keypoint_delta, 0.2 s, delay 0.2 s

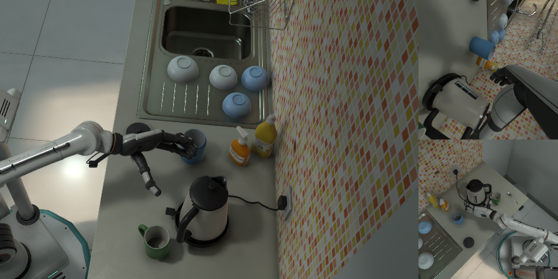R 39 1400 792, 77 32 -55, 52 18 84, 136, tips 22 -26 169, 30 159 170, 6 159 172, -18 160 167, -40 157 139. Camera 1599, 9 83 55, 99 -10 0

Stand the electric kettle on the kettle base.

done
